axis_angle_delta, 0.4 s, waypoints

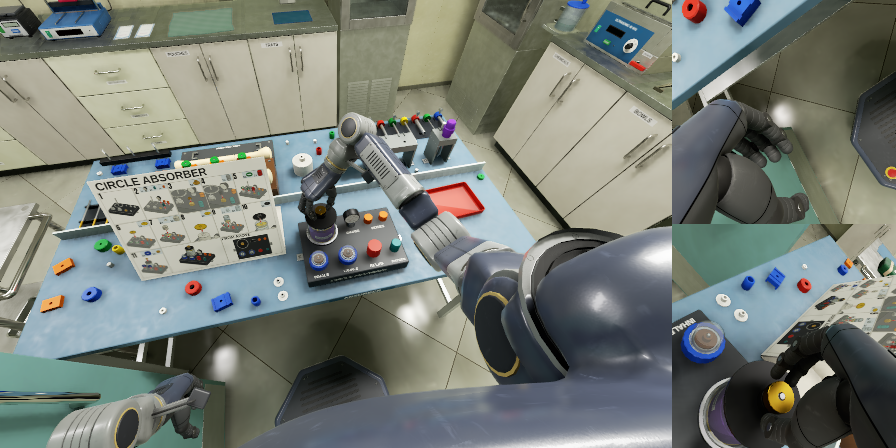R 522 -116 160, 0 0 -100, -19 98 0, 33, tips 15 23 125, 25 70 126, 6 71 125, -10 43 56, -22 41 52. L 158 253 93, -47 0 -88, -88 0 47, 40, tips 15 -19 124, 21 -74 125, 4 -74 126, -12 -75 122, -27 -77 109. Base. Head -18 56. Camera 101 -21 738, 52 -17 -83, -31 -95 0

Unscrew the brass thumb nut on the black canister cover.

right position: 0.0 0.0 0.1; rotation: 0.00 -0.01 -1.00 48.0; gripper: 3.6; thumb: 0.0 -0.3 0.0; index: -0.1 0.2 0.0; middle: 0.0 0.1 0.0; ring: 0.0 -0.1 0.6; little: 0.0 -0.1 0.5
left position: 0.0 0.0 0.0; rotation: -0.44 -0.89 -0.06 0.8; gripper: 4.0; thumb: 0.0 0.1 0.0; index: 0.0 0.1 0.0; middle: 0.0 0.0 0.0; ring: 0.0 0.0 0.0; little: 0.0 0.0 0.0
base: 0.0 0.0 0.0
